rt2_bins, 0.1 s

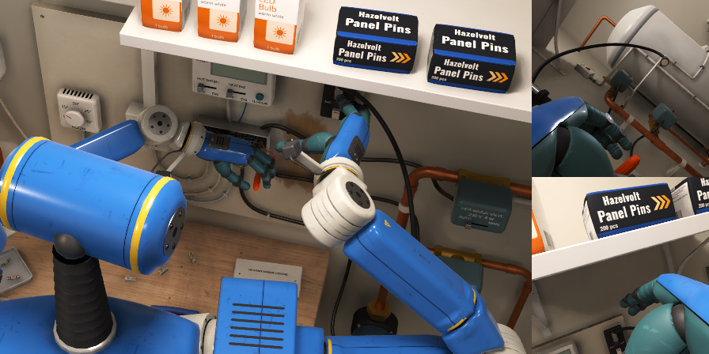R 378 -280 646, 73 51 -45, 65 -72 24, 96, tips 15 -12 123, 21 106 124, 4 106 125. L 587 -198 298, 7 -51 -86, 9 86 -50, 29, tips 15 -25 125, 23 -69 126, 6 -69 125. Camera -590 -215 1515, 70 0 -71, 6 -100 6

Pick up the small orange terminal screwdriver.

0 128 128 128 128 128 128 0 128 128 128 128 128 128 128 128 128 128 128 128 128 128 128 208 128 128 128 128 128 128 128 128 128
